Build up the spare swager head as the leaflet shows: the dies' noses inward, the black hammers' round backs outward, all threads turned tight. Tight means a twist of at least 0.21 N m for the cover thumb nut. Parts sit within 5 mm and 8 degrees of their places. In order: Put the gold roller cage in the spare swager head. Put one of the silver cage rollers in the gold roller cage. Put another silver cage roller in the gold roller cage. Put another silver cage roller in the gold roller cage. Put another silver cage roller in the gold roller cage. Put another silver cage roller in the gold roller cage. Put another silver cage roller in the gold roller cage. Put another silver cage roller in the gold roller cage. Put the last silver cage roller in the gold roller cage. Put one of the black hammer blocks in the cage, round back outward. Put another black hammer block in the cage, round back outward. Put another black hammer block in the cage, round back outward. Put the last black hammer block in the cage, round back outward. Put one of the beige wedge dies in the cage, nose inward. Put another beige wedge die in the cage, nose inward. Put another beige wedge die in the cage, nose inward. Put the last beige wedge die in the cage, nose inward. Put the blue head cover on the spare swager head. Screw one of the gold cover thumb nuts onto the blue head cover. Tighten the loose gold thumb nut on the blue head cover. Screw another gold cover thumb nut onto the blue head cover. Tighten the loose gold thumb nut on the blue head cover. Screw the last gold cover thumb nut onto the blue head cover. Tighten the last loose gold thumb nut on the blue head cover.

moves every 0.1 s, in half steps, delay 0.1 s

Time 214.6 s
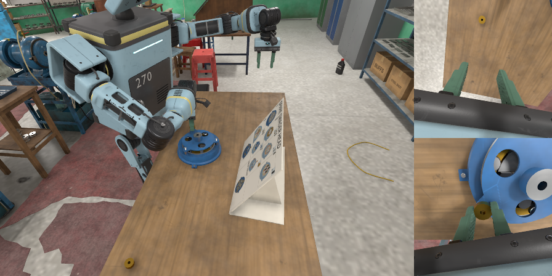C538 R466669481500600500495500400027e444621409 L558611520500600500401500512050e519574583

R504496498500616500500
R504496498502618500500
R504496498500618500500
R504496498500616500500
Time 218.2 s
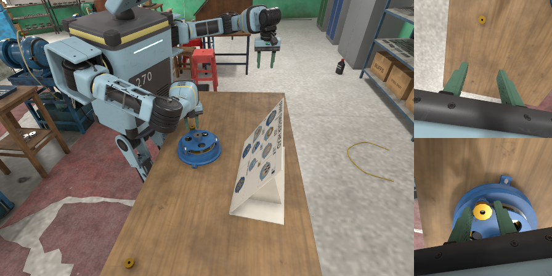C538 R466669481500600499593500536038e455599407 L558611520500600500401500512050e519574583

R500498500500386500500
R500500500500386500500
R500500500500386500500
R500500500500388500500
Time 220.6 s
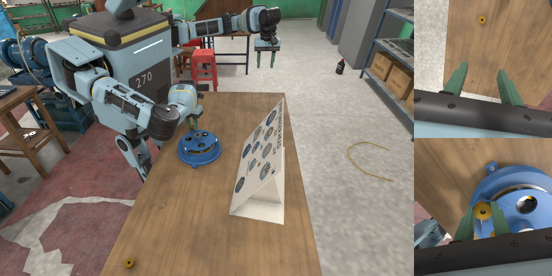C538 R466669481500600500586500449027e452606407 L558611520500600500401500512050e519574583

R504498500502614500500
R504498500500614500500
R504498500502614500500
R504498500502614500500
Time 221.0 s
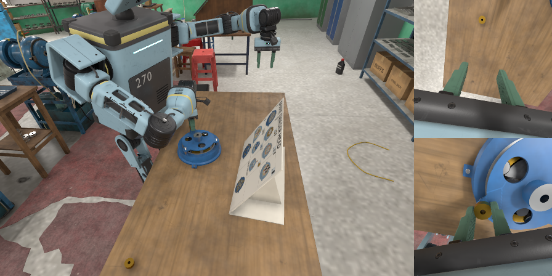C538 R466669481499600500518500402027e447615407 L558611520500600500401500512050e519574583

R504498500500614500500
R504498498500614500500
R504498498502614500500e464550518
R504498498500616500500
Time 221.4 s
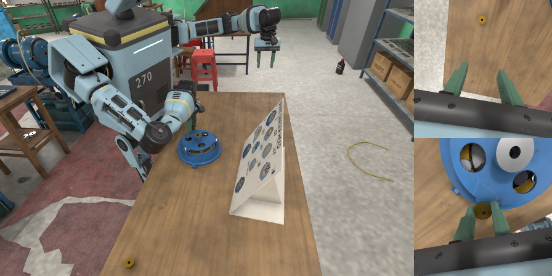C538 R466669481500600500437500422027e441625410 L558611520500600500401500512050e519574583

R504498498500616500500
R504498498500614500500
R504498498500606500500
R504498496500568500500
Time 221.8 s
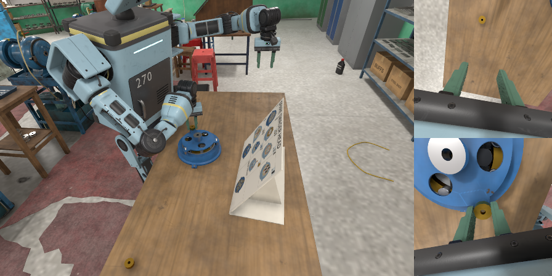C538 R466669482500600500400500496027e433635416 L558611520500600500401500512050e519574583

hold
hold
hold
R500500498500500500500
hold
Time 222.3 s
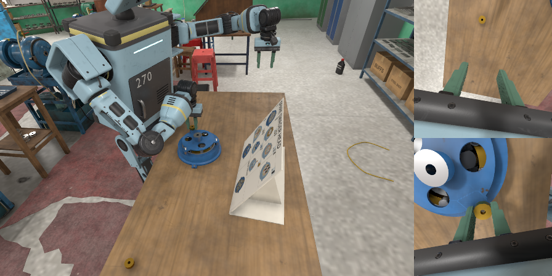C538 R466669482500600500401500516027e430639418 L558611520500600500401500512050e519574583

hold
hold
R500500500500500500500
hold
hold
hold
R500500500500500500500
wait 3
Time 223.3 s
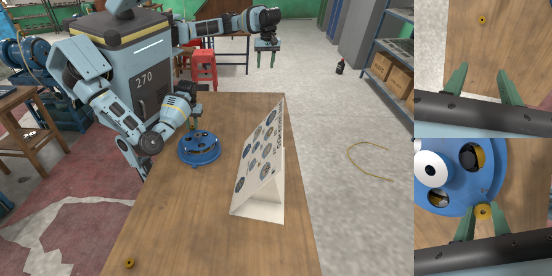C538 R466669482500600500402500518027e430639419 L558611520500600500401500512050e519574583

R502498498500448500511
R504498498500400500500
R504498498500386500500
R500498500500386500500
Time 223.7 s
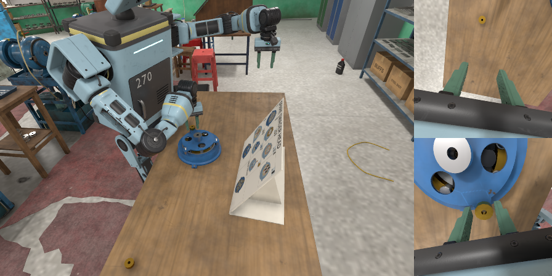C538 R466669481500600500404500471038e434635415 L558611520500600500401500512050e519574583

R500498500500386500500
R500500500500386500500
R500500500500386500500
R500500500500386500500
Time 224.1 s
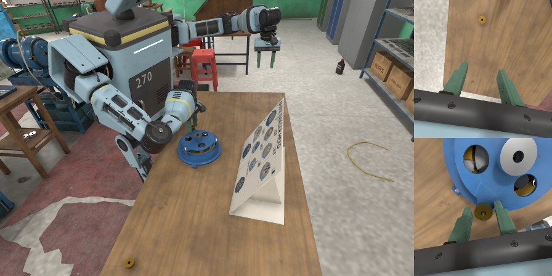C538 R466669481500600499460499409038e442624410 L558611520500600500401500512050e519574583

R500500502502386500500
R500500502502388500500
R500498500500386498500
R500498500500386500500
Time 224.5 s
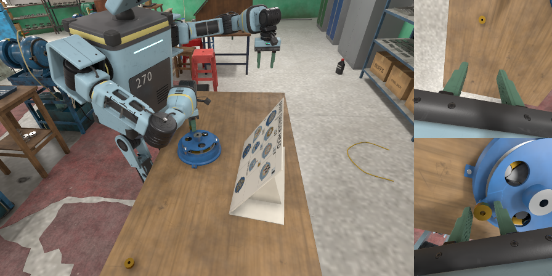C538 R466669481500600500543500410038e448615407 L558611520500600500401500512050e519574583

R498500500500386500500
R500502500500388500500
R500500500500386500500
R500500500500386500500
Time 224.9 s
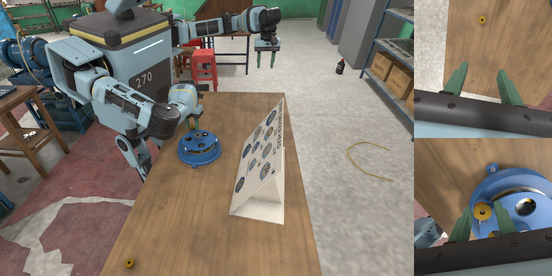C538 R466669481500600500596500473038e452605407 L558611520500600500401500512050e519574583

R500500500500386500500
R500500500500386500500
R500500500500386500500
R500500500500386500500
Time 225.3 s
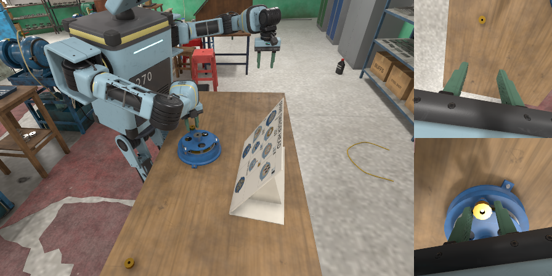C538 R466669481500600500583500555038e456597407 L558611520500600500401500512050e519574583

R500500500500386500500
R500500500500386500500
R500500500500386500500
R498500500498388500500
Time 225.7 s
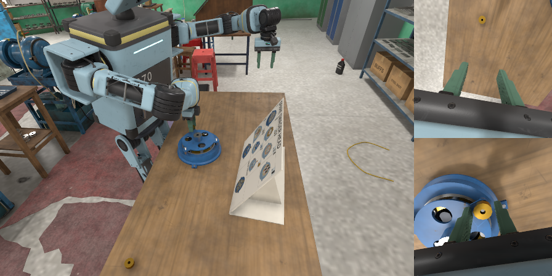C538 R466669481500600500512500599038e459590409 L558611520500600500401500512050e519574583

R500498500500386500500
R500500500500394500500
R500500500500434500500
R500500500500484500462
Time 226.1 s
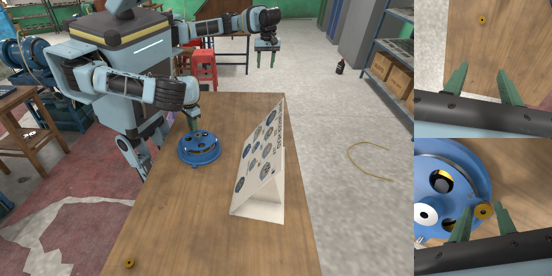C538 R466669481500600500438500579038e460584411 L558611520500600500401500512050e519574583

R500500500500544500500
R500500500500592500500
R500500500500612500500
R500500500500614502500
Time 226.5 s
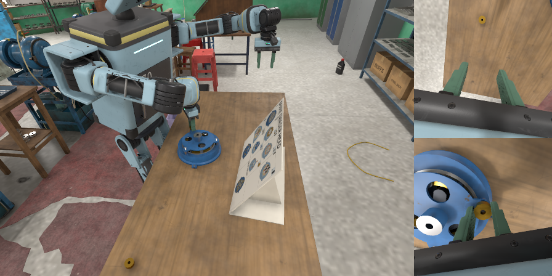C538 R466669481500600500475500597027e460585410 L558611520500600500401500512050e519574583

R500500500500614502500
R500500500500614500500
R500500500500614500500
R502498500500614500500
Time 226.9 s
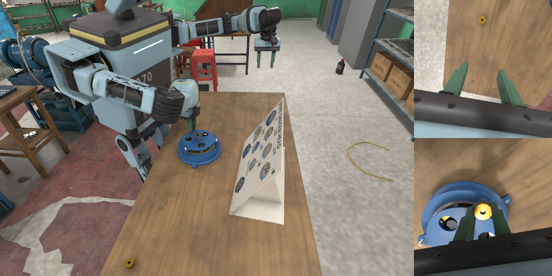C538 R466669481500600500557500582027e458592408 L558611520500600500401500512050e519574583

R502498500500616500500
R502498500502614500500
R502498500502614500500
R502498500502614500500
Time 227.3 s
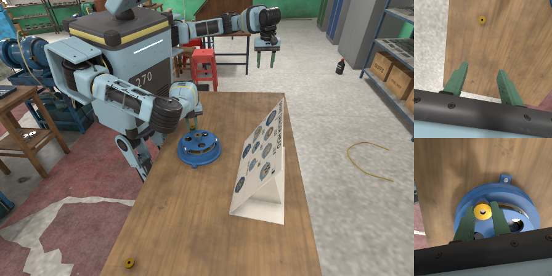C538 R466669481500600499599500511027e455600407 L558611520500600500401500512050e519574583

R502498500502614500500
R502498500502614500500
R502498500502614500500
R504498500502614500500
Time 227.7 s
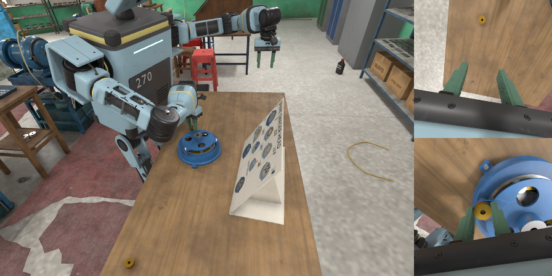C538 R466669481500600499573500432027e451608407 L558611520500600500401500512050e519574583

R504498500502614500500
R504498500502614500500
R504498500502614500500
R504498500502614500500
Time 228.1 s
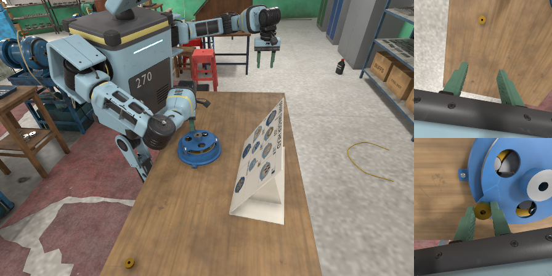C538 R466669481499600499496499400027e446617408 L558611520500600500401500512050e519574583

R504498500502614500500
R504498498502614500500
R504498498502616500500
R504496498500614500500
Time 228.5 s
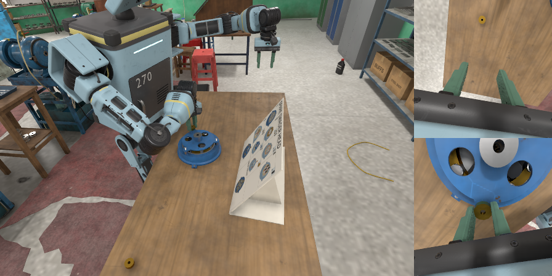C538 R466669481499600500422499438027e440627411 L558611520500600500401500512050e519574583

R504496498500614500500
R504496498500606500500
R504496498500566500500
R504496498500524500500
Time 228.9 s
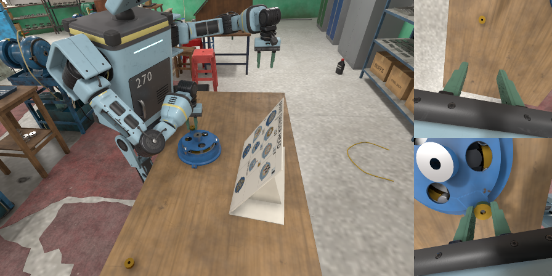C538 R466669481500600500401500512027e432637416 L558611520500600500401500512050e519574583

hold
hold
R500500500500500500500
hold
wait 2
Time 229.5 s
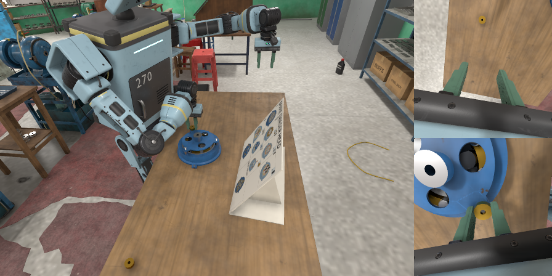C538 R466669481500600500401500517027e431638418 L558611520500600500401500512050e519574583

R500500500500500500500
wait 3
R502498498500448500511
R504498498500400498500
R504498498500386498500
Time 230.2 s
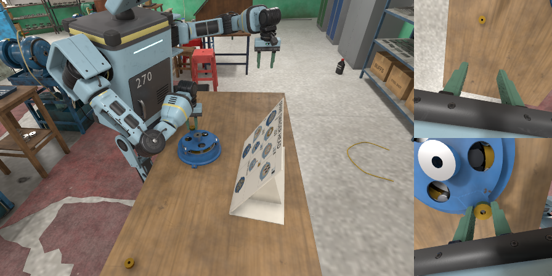C538 R466669481500600500400500491035e432636416 L558611520500600500401500512050e519574583

R500498500500384500500
R500498500500384500500
R500500502500384500500
R500500500500384500500
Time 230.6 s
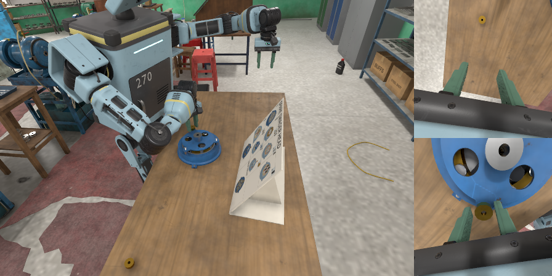C538 R466669481500600500442500418038e440626410 L558611520500600500401500512050e519574583

R500500500500384500500
R498500500500384500500
R498500500500384500500
R500498500500386500500
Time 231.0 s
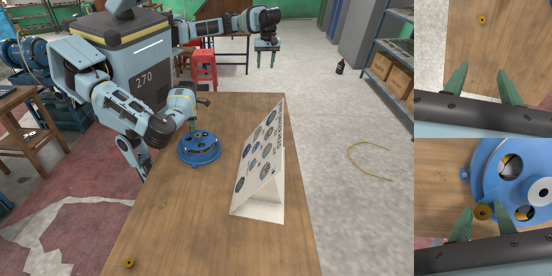C538 R466669481500600500526500403038e447616407 L558611520500600500401500512050e519574583

R500498500500384500500
R500500500500384500500
R500500500500384500500
R500500500500384500500
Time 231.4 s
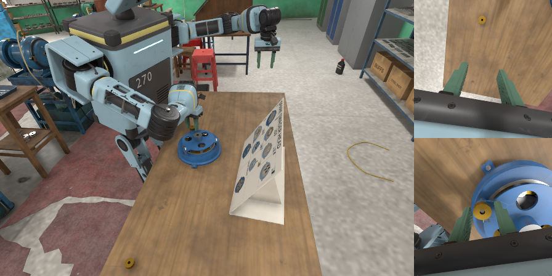C538 R466669481500600500590500457038e452606407 L558611520500600500401500512050e519574583

R500500500500384500500
R500500500500384500500
R500500500500386500500
R500500500500384500500
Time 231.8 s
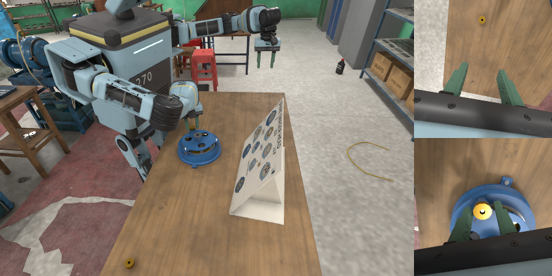C538 R466669481500600500591500542038e456598407 L558611520500600500401500512050e519574583

R500500500500384500500
R500500500500384500500
R500500500500394500500
R500500500500434500500
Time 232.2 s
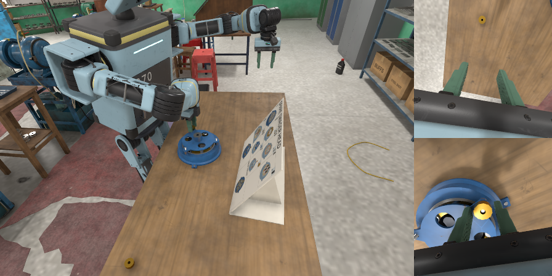C538 R466669481500600500527500596038e458590409 L558611520500600500401500512050e519574583

R500500500500484500462
R500500500500546500500
R500500500500594500500
R500498500500616500500
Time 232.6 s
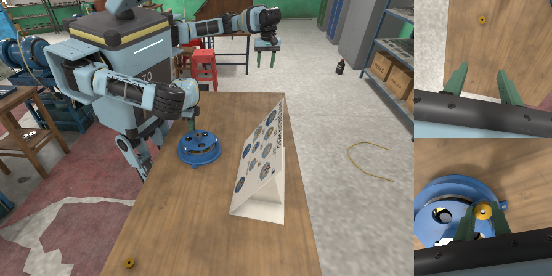C538 R466669481500600500532500595027e459589409 L558611520500600500401500512050e519574583

R500498500500620500500
R500498500500618500500
R502498500502618500500
R502498500502620500500
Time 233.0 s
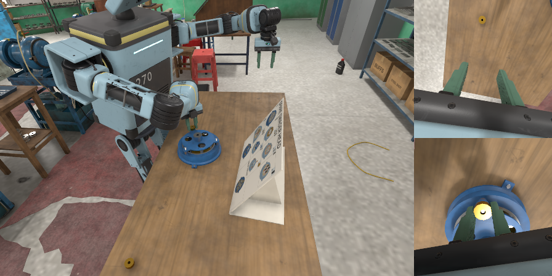C538 R466669481500600499594500535027e456597408 L558611520500600500401500512050e519574583

R502498500502620500500
R502498500502618500500
R502498500502618500500
R502498500502616500500
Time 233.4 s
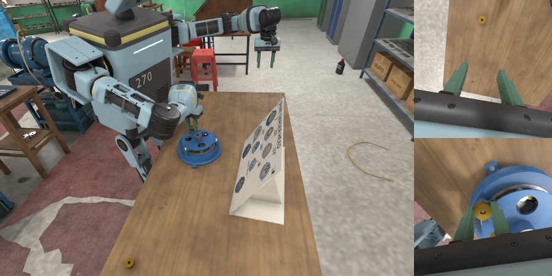C538 R466669481500600499586500449027e452606407 L558611520500600500401500512050e519574583

R504498500502614500500
R504498500502588500500
R504498500502562500500
R504498500502548500500
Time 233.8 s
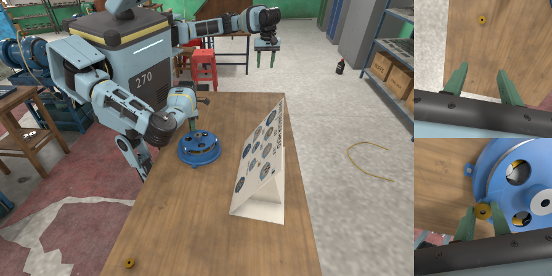C538 R466670481500600499529499404027e448614407 L558611520500600500401500512050e519574583

R504498500502546500500
R504498500502546500500
R504498500502544500500
R500500500500482500500
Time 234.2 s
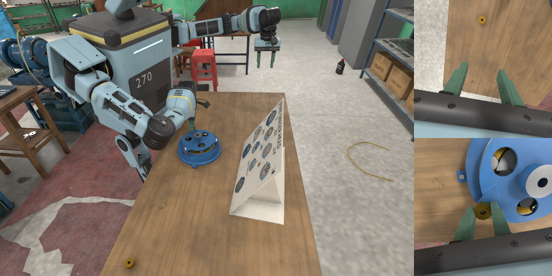C538 R466670481499600500496500400027e446618408 L558611520500600500401500512050e519574583

hold
hold
hold
hold
R502498500500516500500
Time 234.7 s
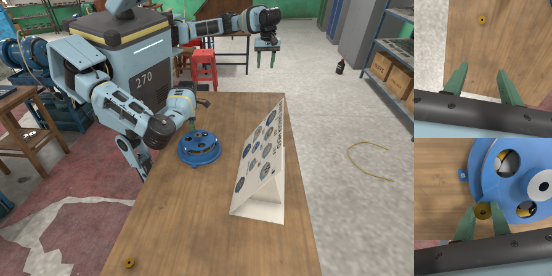C538 R466670481499600500507500400027e446617408 L558611520500600500401500512050e519574583

R504498500500532498500
R504498500500526498500
R504498500500512498500
hold
